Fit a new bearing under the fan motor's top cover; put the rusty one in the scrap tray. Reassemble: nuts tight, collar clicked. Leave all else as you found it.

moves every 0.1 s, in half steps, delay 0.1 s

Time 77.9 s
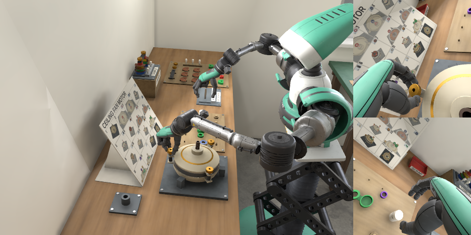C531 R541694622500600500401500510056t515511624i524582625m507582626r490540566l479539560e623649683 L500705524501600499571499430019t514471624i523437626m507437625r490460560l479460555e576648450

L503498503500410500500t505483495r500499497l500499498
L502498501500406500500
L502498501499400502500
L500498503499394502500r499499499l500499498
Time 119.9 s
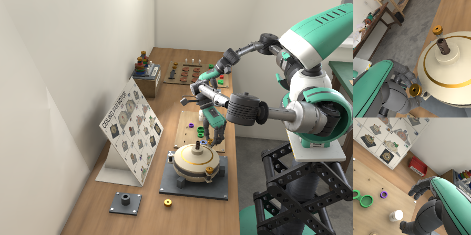C531 R541693622500600500401500510056t515511624i524582625m507582626r490540566l479539560e623650683 L541705543500600500435500576022t515472625i524435626m506435625r490460566l478461559e557637491

L500500497500438500500t500498500i500501500m499500500e502506478
L500500497502402501500t500492498i500504499m500502499r500500499l500500499
L500500497502388501500t501488497i499506498m500503498r500500497l501500497e511508444
L501498496500384500500t503485496i499507498m500506497
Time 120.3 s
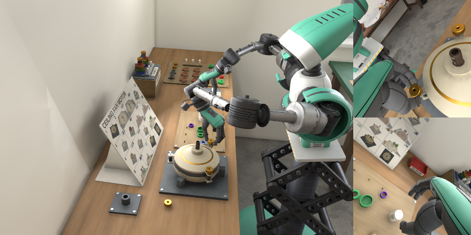C531 R541693622500600500401500510056t515511624i524582625m507582626r490540566l479539560e623650683 L541705543500600500409500543022t514473625i524435625m506436625r490460566l478461559e557639487

L501498496500384500500t504484495i499507498m500507497r500500497l501499497e528502417
L504498495502384501500t505482495i499507498m499508497r500500497l501500498
L504498495502384501500t505481495i499508498l500500498e547492406
L505498497502382501500r499500497l500500498
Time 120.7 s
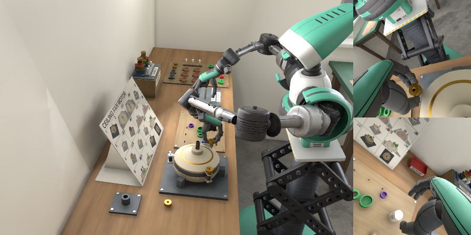C531 R541694622500600500401500510056t515511624i524582625m507582626r490540566l479539560e623649683 L541705543499600499409499459020t513472624i524436625m506437625r491460562l479460556e562640470

L507500495500382500500m500508497l500500498e562486414
L507500495502386501500r500499497l500499498e565482429
L507500498502398501500e558476444
L507500498502406501500
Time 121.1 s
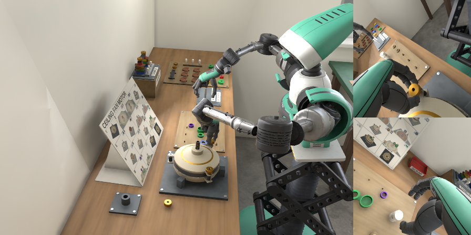C531 R541693622500600500401500510056t515511624i524582625m507582626r490540566l479539560e623650683 L540705542500600499471499404019t513471624i524436625m506436625r490460559l479460553e575636453

L507500498502416501500t506482495r500499498l500499499
L508500499502426501500
L508500499500432500500e517474496
L508500499500434500500i498509497r499499499l500499499e505504497
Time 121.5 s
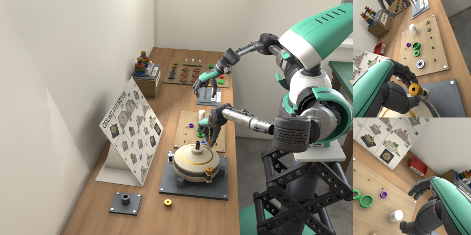C531 R541693622500600500401500510056t515511624i524582625m507582626r490540566l479539560e623649683 L541705542500600500533500406019t513470624i524436625m506436625r490458556l478459552e583630448

L507500501500428500500e495534491
L506498502500422503500e480546502
Re500504500 L505498504500414503500e465544517
L505498504500402503500
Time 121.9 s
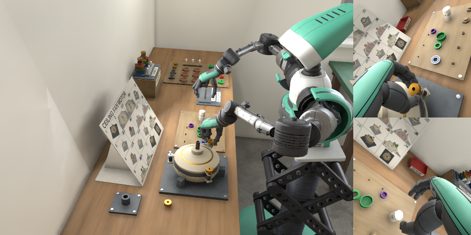C531 R541693622500600500401500510056t515511624i524582625m507582626r490540566l479539560e623650683 L541705542501600500576499436019t514470624i523435625m506436625r490458556l478458551e582634447

L503498505502390501500
L503498505500384503500e424482603
L500496506499384502500e431476617
L500496506499384502500
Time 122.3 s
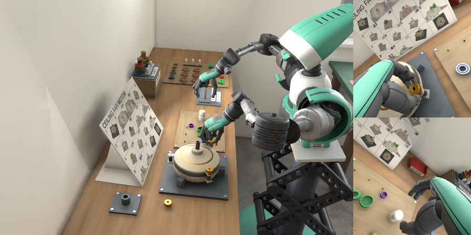C531 R541693622500600500401500510056t515511624i524582625m507582626r490540566l479539560e623650683 L542705542501600501600499509019t514470624i523435625m506436625r490458556l478458551e569636461

L499498504499384502500e458480609
L499498504499386502500e482442608
L499498502497390500500e499430601
L499496502497402500500e507444579
